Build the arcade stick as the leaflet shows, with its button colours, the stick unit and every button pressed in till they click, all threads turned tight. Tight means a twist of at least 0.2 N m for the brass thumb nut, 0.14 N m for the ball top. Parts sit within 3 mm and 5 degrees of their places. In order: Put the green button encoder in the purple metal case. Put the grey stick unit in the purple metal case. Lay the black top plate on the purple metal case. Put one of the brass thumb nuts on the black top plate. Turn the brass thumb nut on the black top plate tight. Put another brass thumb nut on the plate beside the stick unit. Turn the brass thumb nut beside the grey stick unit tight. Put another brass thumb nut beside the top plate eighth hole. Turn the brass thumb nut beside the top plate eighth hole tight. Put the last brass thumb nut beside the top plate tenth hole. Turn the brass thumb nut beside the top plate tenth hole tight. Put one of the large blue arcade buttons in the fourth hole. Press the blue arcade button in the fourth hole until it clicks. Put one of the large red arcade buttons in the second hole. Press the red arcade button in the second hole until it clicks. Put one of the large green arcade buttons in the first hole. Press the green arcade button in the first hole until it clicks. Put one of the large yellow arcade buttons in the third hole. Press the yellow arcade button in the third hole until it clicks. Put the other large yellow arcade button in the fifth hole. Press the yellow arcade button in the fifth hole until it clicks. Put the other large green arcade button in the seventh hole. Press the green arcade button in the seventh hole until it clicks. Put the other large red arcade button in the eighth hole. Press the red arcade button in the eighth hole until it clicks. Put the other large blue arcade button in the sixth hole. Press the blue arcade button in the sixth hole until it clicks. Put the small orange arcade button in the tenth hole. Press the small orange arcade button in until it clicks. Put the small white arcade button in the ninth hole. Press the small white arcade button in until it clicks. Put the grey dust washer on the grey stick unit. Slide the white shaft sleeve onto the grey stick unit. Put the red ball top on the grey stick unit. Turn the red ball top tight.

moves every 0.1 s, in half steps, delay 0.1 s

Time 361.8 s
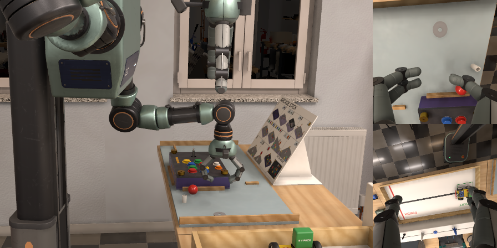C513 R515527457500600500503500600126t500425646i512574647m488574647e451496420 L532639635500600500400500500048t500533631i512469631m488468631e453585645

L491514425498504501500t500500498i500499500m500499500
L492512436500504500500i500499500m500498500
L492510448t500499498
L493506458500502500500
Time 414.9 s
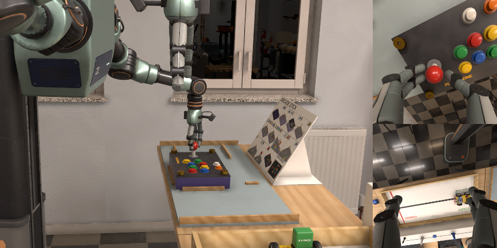C513 R498527459500600500503500600126t500425646i512574647m488574647e434497421 L510633726500600500477500403038t500528646i512473647m488473647e445550688

L500498500499376498500
L498498501500378500500
L498498501500378500500
L500498500500378500500
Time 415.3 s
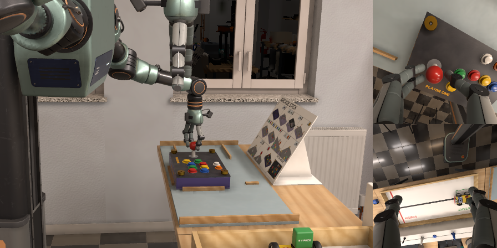C513 R498527459500600500503500600126t500425646i512574647m488574647e434497421 L510633726500600500558500419038t500528646i512473647m488473647e445550688

L500498500500378500500
L498498501498378501500
L498498501500378500500
L498498501500398500500
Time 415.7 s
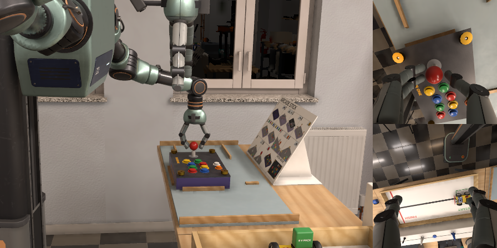C513 R498527459500600500503500600126t500425646i512574647m488574647e434497421 L511633727500600500600500491038t500528646i512473647m488473647e445550688

L497498499500444500500
hold
hold
hold
